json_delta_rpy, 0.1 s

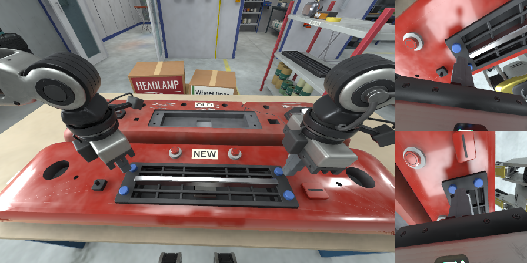R 284 -216 57, -5 0 -100, -100 2 5, 0. L 293 175 57, -3 0 -100, -69 -72 2, 0. Base. Head 0 45. Camera 121 0 348, 71 0 -71, 0 -100 0

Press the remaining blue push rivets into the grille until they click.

{"right": {"position": {"x": 4.0, "y": 0.1, "z": -8.0}, "rotation": {"roll": 0.0, "pitch": -0.5, "yaw": -0.2}}, "left": {"position": {"x": 3.7, "y": 0.2, "z": -8.4}, "rotation": {"roll": 0.2, "pitch": -0.3, "yaw": -0.5}}}
